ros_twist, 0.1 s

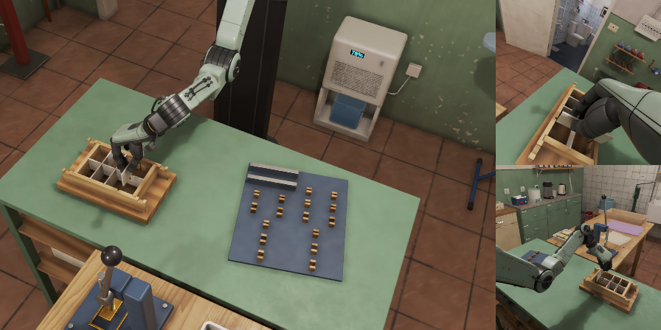R 655 -342 146, 17 -7 -98, -36 -93 0, 0, tips 19 46 149, 31 64 151, 8 65 150, -13 51 67. Base. Camera 1602 -65 1333, -64 4 -77, -2 100 7

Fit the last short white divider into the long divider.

twist: {linear: {x: -0.002, y: -0.047, z: -0.025}, angular: {x: -0.01, y: 0.00, z: -0.11}}
gripper: {position: 0.000}
thumb: {thumb_x: 0.000, thumb_y: 0.000, thumb_z: 0.000}
index: {index_x: 0.000, index_y: 0.000, index_z: 0.000}
middle: {middle_x: 0.000, middle_y: 0.000, middle_z: 0.000}
ring: {ring_x: 0.000, ring_y: 0.000, ring_z: 0.000}
cmd_vel: {linear: {x: 0.000, y: 0.000}, angular: {z: 0.00}}
